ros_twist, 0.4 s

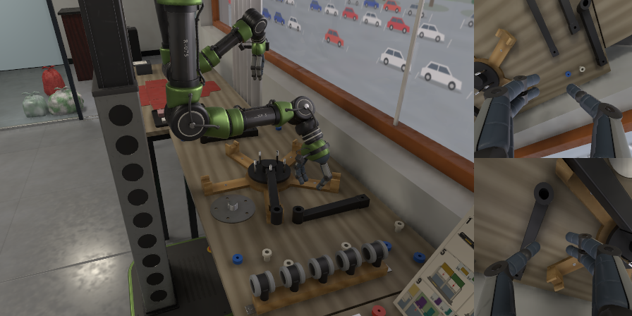R 413 -259 105, -2 1 -100, -47 88 2, 39, tips 0 -29 145, 12 28 147, -12 28 146. L 452 300 293, 0 0 -100, 58 81 0, 41, tips 0 30 145, 12 -29 147, -12 -29 147. Base. Camera -82 -1074 740, 25 83 -50, 95 -31 -3

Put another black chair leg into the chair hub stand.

right_twist: {linear: {x: 0.116, y: -0.076, z: -0.042}, angular: {x: 0.00, y: -0.03, z: -0.87}}
right_gripper: {position: 0.040}
right_thumb: {thumb_x: 0.000, thumb_y: 0.000, thumb_z: 0.000}
right_index: {index_x: 0.000, index_y: 0.000, index_z: 0.000}
right_middle: {middle_x: 0.000, middle_y: 0.000, middle_z: 0.000}
left_twist: {linear: {x: 0.000, y: 0.000, z: 0.000}, angular: {x: 0.00, y: 0.00, z: 0.00}}
left_gripper: {position: 0.042}
left_thumb: {thumb_x: 0.000, thumb_y: 0.000, thumb_z: 0.000}
left_index: {index_x: 0.000, index_y: 0.000, index_z: 0.000}
left_middle: {middle_x: 0.000, middle_y: 0.000, middle_z: 0.000}
cmd_vel: {linear: {x: 0.000, y: 0.000}, angular: {z: 0.000}}
